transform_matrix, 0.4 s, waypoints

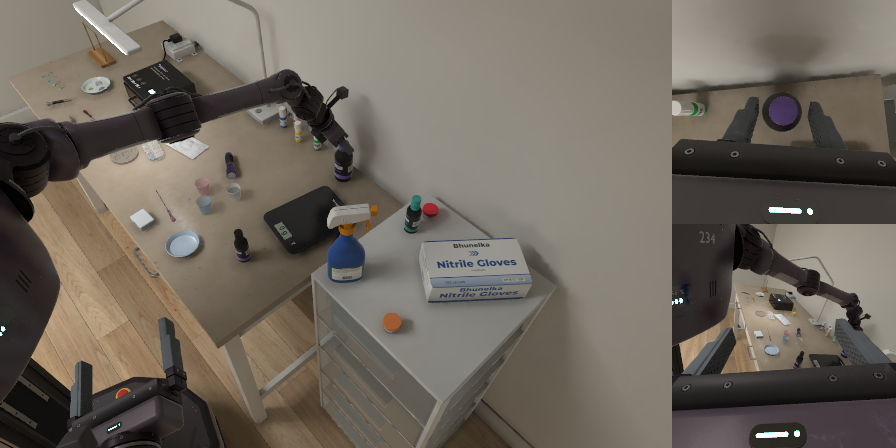R 354 -74 472, -39 92 -7, 86 39 33, 110. L 594 721 134, 43 29 -86, 56 -83 0, 54. Camera 634 -314 1038, -4 63 -77, 100 6 0
right matrix: -0.329 0.862 -0.386 0.354 -0.066 0.387 0.920 -0.074 0.942 0.329 -0.070 0.472; gripper: 0.110
left matrix: 0.707 0.564 0.426 0.594 0.483 -0.826 0.291 0.721 0.516 0.000 -0.857 0.134; gripper: 0.054

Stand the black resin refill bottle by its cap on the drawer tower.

right matrix: -0.331 0.861 -0.385 0.353 -0.067 0.386 0.920 -0.074 0.941 0.330 -0.070 0.473
left matrix: 0.708 0.563 0.426 0.594 0.484 -0.827 0.287 0.722 0.514 0.003 -0.858 0.134; gripper: 0.000
